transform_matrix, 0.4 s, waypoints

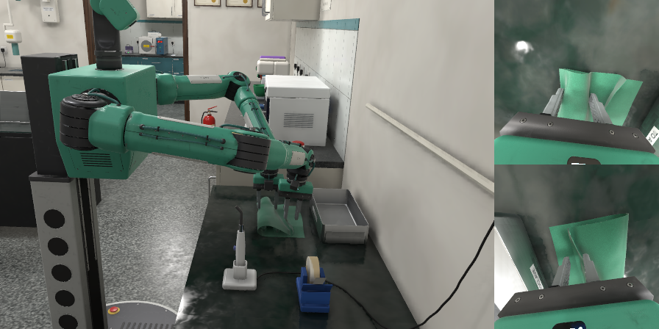R 615 74 809, -8 -1 -100, -100 -1 8, 26. L 536 208 782, 0 0 -100, 100 1 0, 51. Base. Camera 495 -1203 1421, -3 95 -32, 100 4 3
right matrix: 0.012 -0.997 -0.079 0.615 -1.000 -0.011 -0.012 0.074 0.012 0.079 -0.997 0.809; gripper: 0.026
left matrix: -0.007 1.000 -0.004 0.536 1.000 0.007 -0.003 0.208 -0.003 -0.004 -1.000 0.782; gripper: 0.051
base: 0.000 0.000 0.000

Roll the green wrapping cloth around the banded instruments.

right matrix: 0.010 -1.000 0.003 0.643 -1.000 -0.010 -0.015 0.096 0.015 -0.003 -1.000 0.828
left matrix: -0.004 1.000 -0.007 0.536 1.000 0.004 -0.004 0.208 -0.004 -0.007 -1.000 0.780; gripper: 0.046
